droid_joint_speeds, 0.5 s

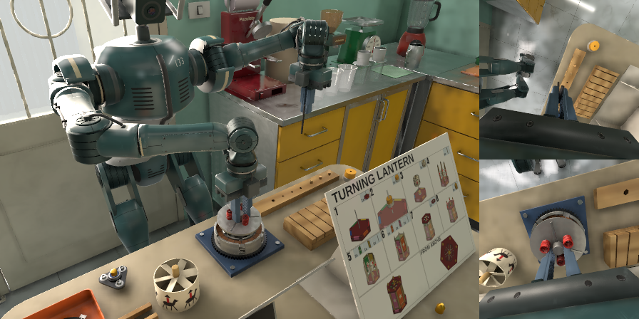R joints 89 11 -89 71 -91 90 -120, 525 -15 917, 0 1 -100, 0 100 1, 19. L joints 126 65 -106 110 -70 101 141, 395 313 1061, 0 0 -100, 99 13 0, 5. Torso joints 349. Base. Camera 1049 -415 1456, -69 52 -51, 60 80 1

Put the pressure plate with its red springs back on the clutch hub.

[-0.01, 0.00, -0.01, 0.01, -0.01, -0.01, 0.01, 0.91, 0.00, 0.00, 0.00, 0.00, 0.00, 0.00, 0.00, 1.00, 0.000, 0.000, 0.000, 0.000]
